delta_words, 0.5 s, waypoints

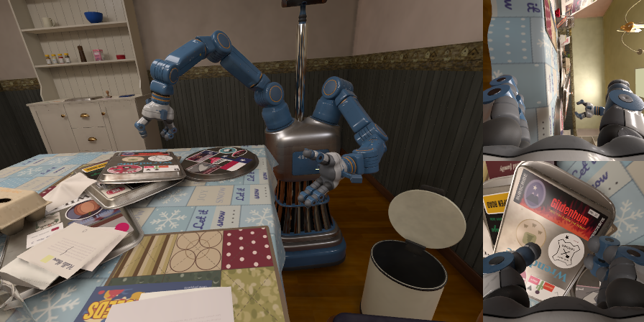R -328 201 809, -35 94 0, 69 25 68, 58, tips 0 -41 112, 15 40 114, -15 40 114. L 166 287 559, -91 0 -42, 0 -100 0, 115, tips 0 72 116, 15 -71 118, -15 -71 118. Camera 1092, -2 38 93, 100 6 0

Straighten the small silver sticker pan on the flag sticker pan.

R left 15 up 9 near 37 tipaway 3 ccw 16 tipleft 13 open 1t500499499i500501500m500500499 L right 0t500500500i500500500m500500500
